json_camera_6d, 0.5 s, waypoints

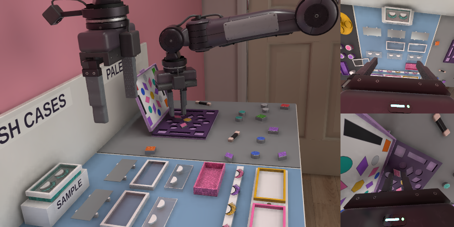R 21 -7 1050, 7 94 35, 97 -14 18, 24. L -87 -19 597, 7 94 35, 29 -35 89, 110. Base. Camera 391, -7 -94 -35
{"right": {"position": [0.021, -0.007, 1.050], "rotation": [-0.220, -0.325, 0.920, 0.973, -0.140, 0.183], "gripper": 0.024}, "left": {"position": [-0.087, -0.019, 0.597], "rotation": [-0.956, -0.036, 0.292, 0.285, -0.353, 0.891], "gripper": 0.110}, "base": [0.000, 0.000, 0.000]}

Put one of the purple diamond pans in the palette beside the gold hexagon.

{"right": {"position": [0.066, 0.019, 0.949], "rotation": [-0.410, -0.291, 0.864, 0.909, -0.203, 0.363], "gripper": 0.027}, "left": {"position": [-0.087, -0.019, 0.596], "rotation": [-0.956, -0.036, 0.292, 0.285, -0.354, 0.891], "gripper": 0.110}, "base": [0.000, 0.000, 0.000]}
